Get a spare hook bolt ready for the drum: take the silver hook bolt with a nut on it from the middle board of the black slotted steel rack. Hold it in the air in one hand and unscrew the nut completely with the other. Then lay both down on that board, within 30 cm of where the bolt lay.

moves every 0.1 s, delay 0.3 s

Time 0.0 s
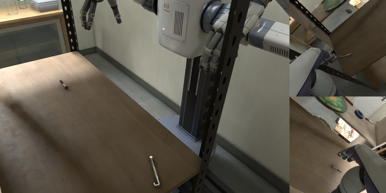C535 R466555442500600500419500442096t515488623i521606624m504606625r487607622l472604602e438516525 L548559379500600500581500558096t515512623i521394624m504394625r487393622l472396602e632562388

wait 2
Ri501500500r500489501l500498501
Ri502500500m501500500r500458494l502476507
Rm502500500r502437467l506446496
Rm502500500r503451448l507440468
Ri501500500l505464455
Rl501491466
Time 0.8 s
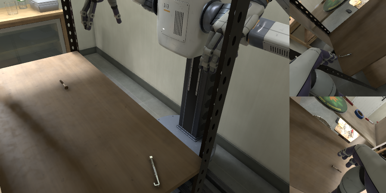C535 R466555442500600500419500442096t515488623i523605624m505606625r488560612l475574609e438516525 L548559379500600500581500558096t515512623i521394624m504394625r487393622l472396602e632562388

Rl500501485
Rr500501495
Rl500500497 Lm500502500
Li498500500m500519499r500511501l500502501
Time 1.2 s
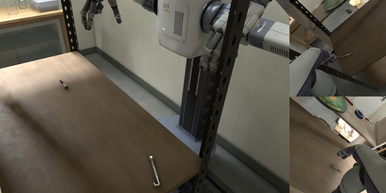C535 R466555442500600500419500442096t515488623i524605624m506606625r490539570l479539562e438516525 L548559379500600500581500558096t515512623i521394624m504394625r487393622l472396602e632562388

Li496500500m500544485r500542494l502524507
Li495500500m501554462r502563467l506554496
Lm502539457r503549448l507560468
Li498500500m502516471l505536455
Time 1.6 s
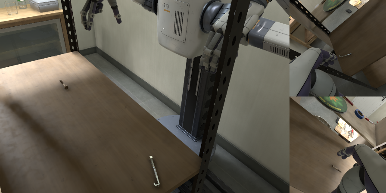C535 R466555442500600500419500442096t515488623i524605624m506606625r490540566l478539559e438516525 L548559379500600500581500558091t515512623i519394624m504418622r487412622l472404606e632562388

Lm501503489l501509466
Lm500501494l500499485
Lm500500495r500499495
Ll500500497
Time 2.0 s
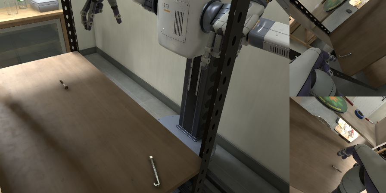C535 R466555442500600500419500442096t515488623i524605624m506606625r490540566l478539559e438516525 L548559379500600500581500558072t515512623i515395624m506456579r490461571l479462565e632562388

L499503500501501500500
L497506500501502500500
L495511500502504501500
L493516501503505501500e503510503
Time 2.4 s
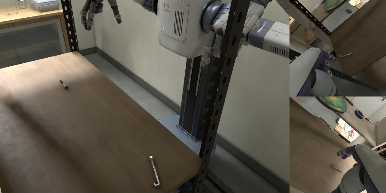C535 R466555442500600500419500442096t515488623i524605624m506606625r490540566l478539559e438516525 L548559379500600500582500558072t515512623i515394624m506456574r490460566l478461560e632562389

L492520502505507502500e503514504
L489524504506508503500e501516504
L487527505507509504500e501517505
L484530508507510505500e500520505
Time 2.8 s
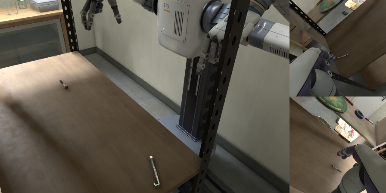C535 R466555442500600500419500442096t515488623i524605624m506606625r490540566l478539559e438516525 L545564379499600504585499552072t515512623i515394624m506456574r490460566l478461559e633566390

L482532511508511506500e501522506
L480533514508512507500e499523506
L478532517509513508500e499525506
L476531520509513509500e496526505
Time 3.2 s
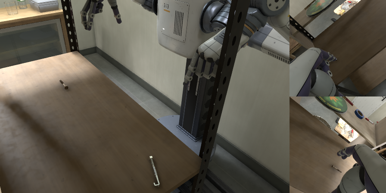C535 R466555442500600500419500442096t515488623i524605624m506606625r490540566l478539559e438516525 L539576383494599514591499540072t515512623i515394624m506456574r490460566l478461559e633573391

L475529522509512510500e494526505
L475527524508511511500e494527506
L475523526508511511500e492526505
L477519527508510511500e491525505
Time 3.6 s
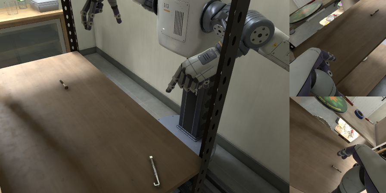C535 R466555442500600500419500442096t515488623i524605624m506606625r490540566l478539559e438516525 L531586389488596526596505526072t515512623i515394624m506456574r490460566l478461559e632580393

L478516526507509510500e491521503
L481513525506508509500e491519503
L484510522505507508500e493515503
L487507518505505507500e493513503
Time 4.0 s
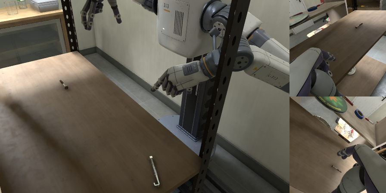C535 R466555442500600500419500442096t515488623i524605624m506606625r490540566l478539559e438516525 L521595400479590538598517513072t515512623i515394624m506456574r490460566l478461559e629589394

L490505513504504505500e495509502
L494503508e496506501
L497501504
hold
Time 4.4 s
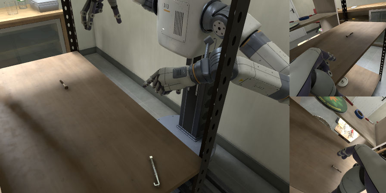C535 R466555442500600500419500442096t515488623i524605624m506606625r490540566l478539559e438516525 L515599409474585547596526506072t515512623i515394624m506456574r490460566l478461559e626596395

hold
hold
Le498507503
Le490522508
Le482535512
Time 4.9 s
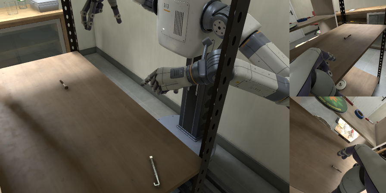C535 R466555442500600500419500442096t515488623i524605624m506606625r490540566l478539559e438516525 L514599410474584548596527505072t515512623i515394624m506456574r490460566l478461559e625596395

Le476540515
Le472539516
Le469538517
Le466536518
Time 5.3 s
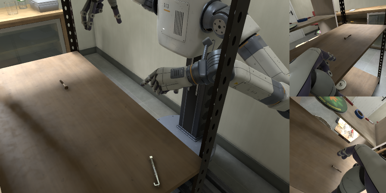C535 R466555442500600500419500442096t515488623i524605624m506606625r490540566l478539559e438516525 L514599410474584548596527505072t515512623i515394624m506456574r490460566l478461559e619607399

Le464533518
Le462529518
Le473519512
hold
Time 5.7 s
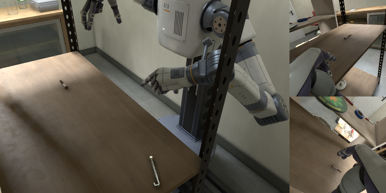C535 R466555442500600500419500442096t515488623i524605624m506606625r490540566l478539559e438516525 L514599410474584548596527505072t515512623i515394624m506456574r490460566l478461559e610618404

hold
hold
R499501504497506499500t500510501i500486501m500489500 L500500497499499499500t500490502i500510502
R498502508493515498500t500512501i500485501m500488500 L499500493499497498500t500488502i500511502
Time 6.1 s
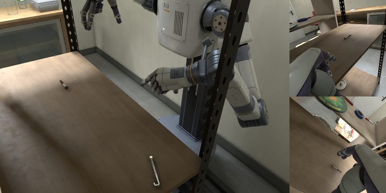C535 R466555442500600500419500442096t515488623i524605624m506606625r490540566l478539559e438516525 L514599410474584548596527505072t515512623i515394624m506456574r490460566l478461559e599626410

R497504515487527497500t500514501i500488500m500488500 L498500486498493497500t500487501i500513500
R497505520483537497500t500512500i500489500m500488500e506484513 L497501481497491496500t500491497i500511493
R496507524479544496500t500512500i500488500m500488500e514473516 L497501478496489495500t500491491i500511487
R496507526478548495500t500512500i500488500m500488500e519467515 L497501476496488494500t500489485i501511484
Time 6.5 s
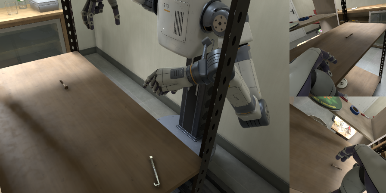C535 R466556445502600491409498458077t515500624i524590625m506594625r490540566l478539559e438516527 L513599407474585545596525509053t515500625i515407626m506456574r490460566l478461559e599625408

R497508526477549494500t500511500i500488500m500488500e521469510 L497500476496488493500t500491485i501510489
R497508524477549493500t500510500i500488500m500488500e513482502 L496501475495488493500t501489490i501510495
R497510519476547490500t500509500i500494500m500488500e502497499 L496501475495488493500t500497498i500499500
R497512513475545485500t500509500i500495500m500495500 L496501475495488494500t501491498i501505498m500500498r500500498l501499499
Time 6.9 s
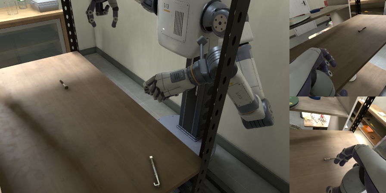C535 R464558452495594467401499510051t515513625i524577626m506581625r490540566l478539559e442508531 L512599399474589538596519521033t516487613i516422610m506456574r490460566l478461559e600623405

R498513506473541479500t500503500m500496500 L496501476496488494500t500496499i500503500m500501500r499500500l501500500
R499514500471538475500t500504500 L496501476496488494500m500500501r500500501
R499515496469536473500t500504499i500497499m500496499 L496501476496488494500t500499500m500500501r500500501l500500501
R499516494469535472500t500501500i500500499m500499500e483524523 L496500475495488494500t501499500
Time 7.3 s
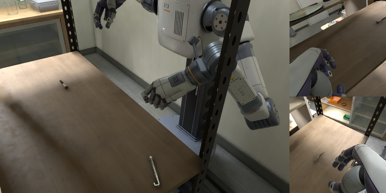C535 R463562458481581444426526563028t515525625i524567626m506569626r490540566l478539559e444504532 L511600389477593529593512535021t516478607i517428607m506456573r490460565l479461559e600618399

R500515495469534472500t500501500i500501500 L496501475495488493500t501496499i501506498m500500499r500500499l500500499
R500515496470534471500 L496501475495487493500t501500500i500501500m500499500r500499500l501500500
R498514500472533468500 L496501476495488494500t500501500i500499500m500500501r500500501l501500500
R494513504475531464500 L496501475496488494500m500500501r500500501l500500501
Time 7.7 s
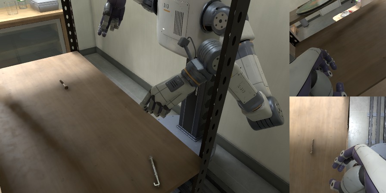C535 R462568456473559424484576564024t515527624i524566625m506566625r490540566l478539559e436515541 L510600378482596519586506551016t517475606i517432607m506457574r490460566l479461559e598612392

R491512510477528460500e491543556 L496501476496488494500
R489512514479526457500 L496500475495487493500
R489511516479525455500 L496500476495488494500
R488511515480525456500 L496501476495488494500
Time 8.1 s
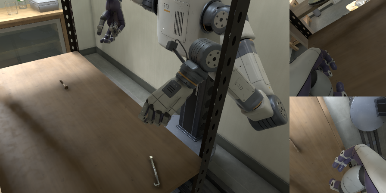C535 R460572456463547420544585529024t515528624i524567625m506566625r490540566l478539559e431529556 L509601368488599512577502564017t517476606i517431608m506456575r490460567l479461560e596608387

R487512512480525456500 L497502477496489494500
R487512508479525456500 L497501479496490494500
R485512503479525456500 L499501482497492495500
R484513498480525457500 L501501485497493497500
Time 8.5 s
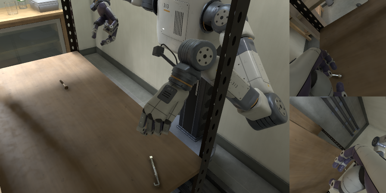C535 R456577462464547420588546487024t515528624i524567625m506566625r490540566l478539559e434547580 L507601358495600504566500575017t517476606i517431608m506456575r490460567l479461560e591604383

R484513494482523461500 L502502488498494497500
R487511493484520466500 L502502491498495498500
R488509493485518469500 L501501492499496498500
R489508494487516473500 L501501493499497498500
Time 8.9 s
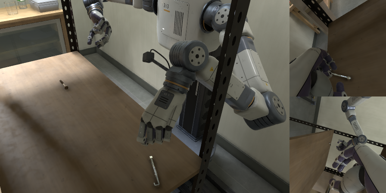C535 R450582462464547420587485452024t515528624i524567625m506566625r490540566l478539559e441558592 L508602352500600500558500582017t517476606i517431608m506456575r490460567l479461560e589601381

R490508495488514476500 L501500493499497498500
R491507495489513478500 L501501494
R492507496491512480500 L501501495499498499500
R493506497492511483500e506526498 L501501496499498499500
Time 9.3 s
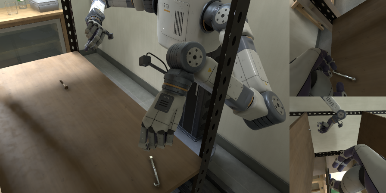C535 R445585460464547419561446442024t515528624i524567625m506566625r490540566l478539559e443568594 L508602349503600499554499584017t517476606i517431608m506456575r490460567l479461560e588601381

R496504498494507489500
R499503499497503495500
hold
L500500499
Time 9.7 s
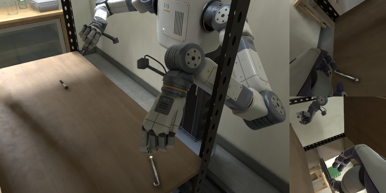C535 R443587458464547419540429441024t515528624i524567625m506566625r490540566l478539559e444576593 L509603347504600498552500586017t517476606i517431608m506456575r490460567l479461560e588600381

R500500500
L500502499
L500508499
L499517497500499500500
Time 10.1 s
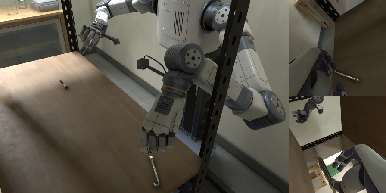C535 R443588458464546419537428442024t515528624i524567625m506566625r490540566l478539559e445580593 L509603347504600498552500586017t517476606i517431608m506456575r490460567l479461560e587600380

L499526495
L498530495500499500500
L499527496
L499521498
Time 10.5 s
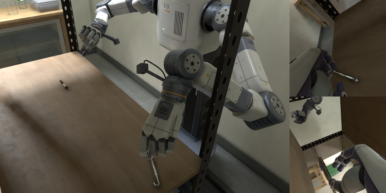C535 R443588458464546419537428442024t515528624i524567625m506566625r490540566l478539559e445580593 L508608346504600498551500586017t517476606i517431608m506456575r490460567l479461560e589602382

L500516499
L500512500
L500508500
L500505500
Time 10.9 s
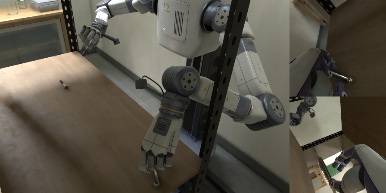C535 R443588458464546419537428442024t515528624i524567625m506566625r490540566l478539559e445580593 L508616345504600498551500586017t517476606i517431608m506456575r490460567l479461560e591605384

hold
hold
L500500500
hold
